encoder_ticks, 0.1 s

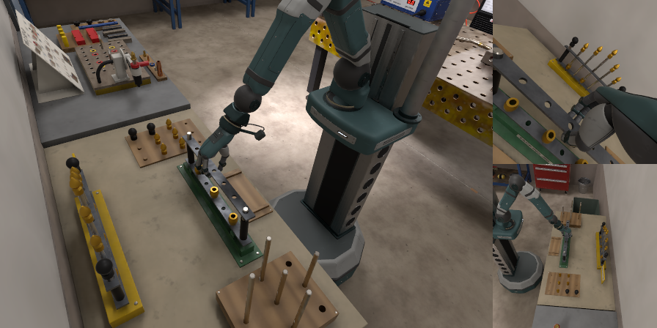R joints 2 25 124 -6 -1, 567 -6 172, 0 -1 -100, 100 -3 0, 24, tips 15 26 124, 23 65 125, 5 65 125. Torso joints 628. Base. Camera 881 586 837, -43 -59 -69, -83 55 5
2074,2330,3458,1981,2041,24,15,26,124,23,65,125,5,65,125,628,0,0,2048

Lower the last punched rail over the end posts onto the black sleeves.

2074,2329,3458,1981,2041,9,17,54,114,21,49,120,6,51,120,628,0,0,2048
